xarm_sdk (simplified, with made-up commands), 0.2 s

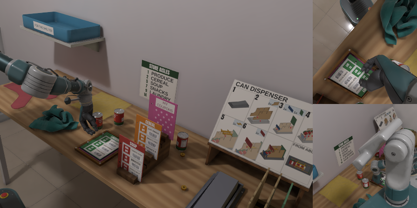R 485 -385 82, 19 -73 -65, -14 64 -76, 23, tips 15 28 124, 24 66 126, 7 67 125, -10 40 65, -21 40 59. Base. Camera -95 -1371 861, 63 62 -47, 74 -67 10
arm.set_servo_cartesian([484.8, -384.7, 82.0, -130.6, 0.9, -166.2])
arm.set_gripper_position(206)
arm.move_thumb(14.9, 27.9, 124.4)
arm.move_index(23.6, 65.5, 125.6)
arm.move_middle(6.6, 66.8, 125.1)
arm.move_ring(-10.0, 40.4, 65.5)
arm.move_little(-21.2, 39.6, 58.7)
base.move(0.0, 0.0, 0.0)

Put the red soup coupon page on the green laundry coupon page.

arm.set_servo_cartesian([478.5, -400.8, 91.4, -119.9, 14.0, -170.6])
arm.set_gripper_position(205)
arm.move_thumb(15.0, 28.4, 124.5)
arm.move_index(23.6, 65.3, 125.8)
arm.move_middle(6.6, 66.1, 125.2)
arm.move_ring(-10.0, 39.8, 65.7)
arm.move_little(-21.0, 39.1, 59.3)
base.move(0.0, 0.1, 0.0)
